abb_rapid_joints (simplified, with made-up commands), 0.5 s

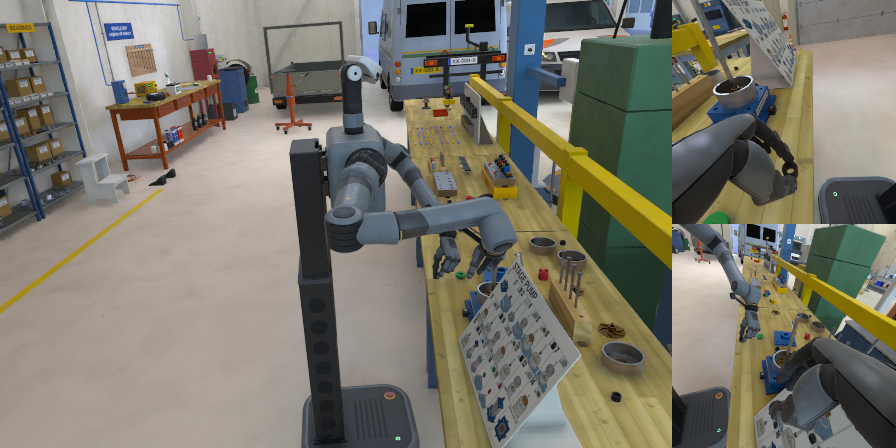R joints -39 75 35 118 123 -78 -36, 332 -381 283, -32 27 -91, 64 77 0, 24, tips 17 27 124, 25 67 124, 6 67 125, -13 40 66. L joints 41 55 -82 118 75 -36 0, 327 20 60, -43 -9 -90, -34 94 7, 7, tips 15 -29 123, 25 -61 126, 6 -44 64, -13 -41 57. Torso joints 799. Base. Camera -37 -1557 933, 0 92 -38, 100 -3 -7
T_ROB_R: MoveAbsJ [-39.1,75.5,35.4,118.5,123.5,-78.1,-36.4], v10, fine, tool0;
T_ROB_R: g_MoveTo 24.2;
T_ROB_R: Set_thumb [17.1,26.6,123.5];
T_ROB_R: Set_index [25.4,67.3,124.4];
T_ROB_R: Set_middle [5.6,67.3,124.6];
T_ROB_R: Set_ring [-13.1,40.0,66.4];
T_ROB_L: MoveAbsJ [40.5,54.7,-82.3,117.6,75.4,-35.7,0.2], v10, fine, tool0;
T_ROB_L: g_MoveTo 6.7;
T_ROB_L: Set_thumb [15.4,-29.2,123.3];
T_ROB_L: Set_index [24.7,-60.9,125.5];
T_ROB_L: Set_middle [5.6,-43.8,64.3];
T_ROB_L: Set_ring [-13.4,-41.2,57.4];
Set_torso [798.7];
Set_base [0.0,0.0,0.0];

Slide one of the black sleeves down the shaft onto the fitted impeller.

T_ROB_R: g_MoveTo 24.5;
T_ROB_R: Set_thumb [17.1,26.4,123.5];
T_ROB_R: Set_index [25.1,67.8,124.4];
T_ROB_R: Set_middle [5.6,68.1,124.3];
T_ROB_R: Set_ring [-13.1,40.0,66.5];
T_ROB_L: MoveAbsJ [41.0,54.6,-80.9,119.0,73.0,-36.4,5.6], v40, fine, tool0;
T_ROB_L: g_MoveTo 0.0;
T_ROB_L: Set_thumb [18.4,-38.2,121.3];
T_ROB_L: Set_index [23.8,-51.8,122.7];
T_ROB_L: Set_middle [5.6,-44.3,63.9];
T_ROB_L: Set_ring [-13.4,-42.0,56.5];
